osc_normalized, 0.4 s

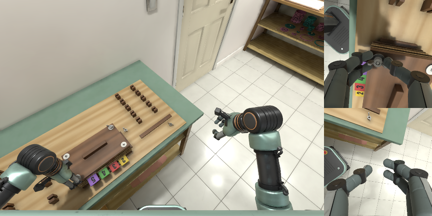R 439 -226 1066, 39 16 -91, 81 -53 26, 19, tips 0 -19 146, 12 18 147, -12 17 147. L 271 362 943, -1 0 -100, 67 74 -1, 19, tips 0 19 145, 12 -17 147, -12 -18 147. Base. Head 0 54. Camera 124 1 1641, 58 0 -81, 0 -100 0

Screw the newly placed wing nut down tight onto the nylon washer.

[-0.001, 0.002, 0.001, 0.000, 0.000, 0.000, 0.70, 0.000, 0.000, 0.000, 0.000, 0.000, 0.000, 0.000, 0.000, 0.000, 0.009, 0.007, -0.003, -0.004, -0.002, -0.501, 0.72, 0.000, -0.006, 0.001, 0.000, 0.000, 0.000, 0.000, 0.000, 0.000, 0.000, 0.000, 0.000, 0.000, 0.000]
